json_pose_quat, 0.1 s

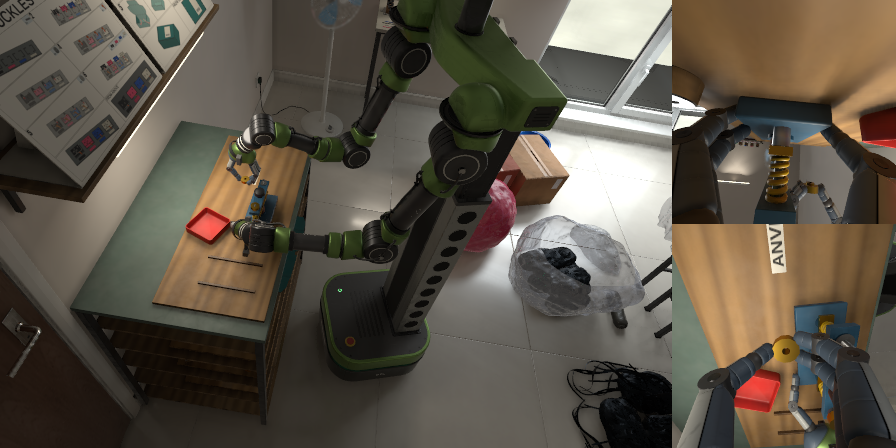R 571 -177 1005, -1 0 -100, -96 29 1, 20, tips 0 -18 145, 12 19 147, -12 18 147. L 546 -34 916, -23 -68 -69, 95 -30 -2, 80, tips 0 49 145, 12 -51 146, -12 -45 146. Base. Camera 558 919 2082, -19 -62 -76, -98 17 11
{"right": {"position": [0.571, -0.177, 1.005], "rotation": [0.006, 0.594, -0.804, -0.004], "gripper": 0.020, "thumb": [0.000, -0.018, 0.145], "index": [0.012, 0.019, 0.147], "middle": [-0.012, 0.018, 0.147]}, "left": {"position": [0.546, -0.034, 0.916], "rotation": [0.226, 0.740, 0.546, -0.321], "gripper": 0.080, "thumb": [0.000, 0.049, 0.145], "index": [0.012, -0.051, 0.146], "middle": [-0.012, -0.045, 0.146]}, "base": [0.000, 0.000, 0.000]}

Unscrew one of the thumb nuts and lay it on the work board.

{"right": {"position": [0.602, -0.187, 0.949], "rotation": [0.003, 0.594, -0.804, -0.002], "gripper": 0.005, "thumb": [0.000, -0.009, 0.141], "index": [0.012, 0.009, 0.144], "middle": [-0.012, 0.011, 0.144]}, "left": {"position": [0.546, -0.033, 0.913], "rotation": [0.230, 0.743, 0.544, -0.313], "gripper": 0.065, "thumb": [0.000, 0.007, 0.135], "index": [0.012, -0.013, 0.140], "middle": [-0.012, -0.012, 0.140]}}
